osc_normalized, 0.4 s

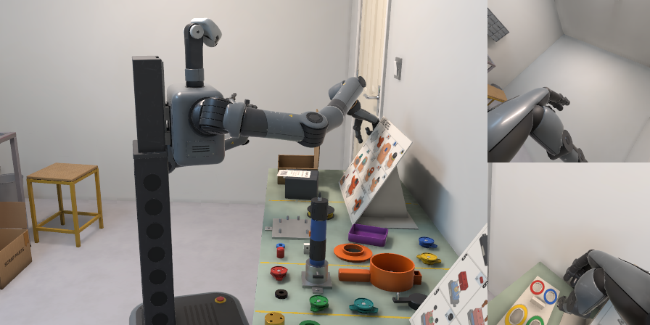R 705 0 163, 10 9 -99, 98 -18 8, 30, tips 17 24 124, 26 70 125, 6 70 125, -13 40 67. L 330 473 248, 72 69 3, 66 -68 -31, 96, tips 17 13 122, 29 -106 123, 6 -107 125, -18 -107 121. Base. Camera -157 -1662 582, 21 94 -27, 97 -22 0

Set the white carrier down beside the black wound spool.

[0.077, 0.008, -0.371, 0.096, 0.102, -0.033, 0.39, 0.000, 0.000, 0.000, 0.000, 0.000, 0.000, 0.000, 0.000, 0.000, 0.000, 0.000, 0.000, -0.004, 0.007, 0.000, 0.000, 0.000, 0.000, -1.00, 0.000, 0.000, 0.000, 0.000, 0.000, 0.000, 0.000, 0.000, 0.000, 0.000, 0.000, 0.000, 0.000, 0.000, 0.000]
